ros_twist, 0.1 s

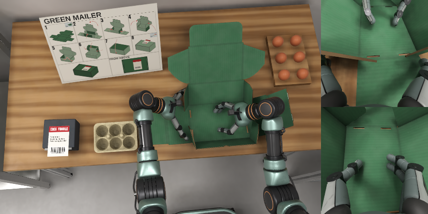R 571 -45 23, 8 62 -78, 100 -1 9, 56, tips 0 -37 146, 12 35 146, -12 36 146. L 610 71 15, -9 -77 -63, -99 13 -1, 126, tips 0 102 126, 12 -104 127, -12 -101 129. Base. Camera 257 220 1322, 29 -3 -96, -10 -100 0

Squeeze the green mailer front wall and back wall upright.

right_twist: {linear: {x: 0.000, y: 0.000, z: 0.000}, angular: {x: 0.00, y: 0.00, z: 0.00}}
right_gripper: {position: 0.055}
right_thumb: {thumb_x: 0.000, thumb_y: 0.000, thumb_z: 0.000}
right_index: {index_x: 0.000, index_y: 0.000, index_z: 0.000}
right_middle: {middle_x: 0.000, middle_y: 0.000, middle_z: 0.000}
left_twist: {linear: {x: -0.035, y: 0.007, z: 0.014}, angular: {x: 0.08, y: -0.13, z: -0.12}}
left_gripper: {position: 0.126}
left_thumb: {thumb_x: 0.000, thumb_y: 0.000, thumb_z: 0.000}
left_index: {index_x: 0.000, index_y: 0.000, index_z: 0.000}
left_middle: {middle_x: 0.000, middle_y: 0.000, middle_z: 0.000}
cmd_vel: {linear: {x: 0.000, y: 0.000}, angular: {z: 0.00}}
